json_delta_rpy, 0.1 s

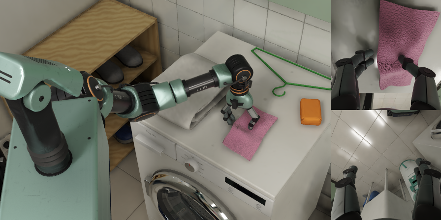R 544 -237 53, 0 0 -100, 0 100 0, 126, tips 0 -75 146, 12 74 147, -12 74 147. L 529 478 25, 6 -5 -100, 77 -63 8, 54, tips 0 36 146, 12 -35 147, -12 -35 147. Camera 249 -523 1219, 2 68 -74, 99 -11 -7

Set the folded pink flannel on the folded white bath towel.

{"left": {"position": {"x": 0.0, "y": -0.1, "z": -2.2}}}
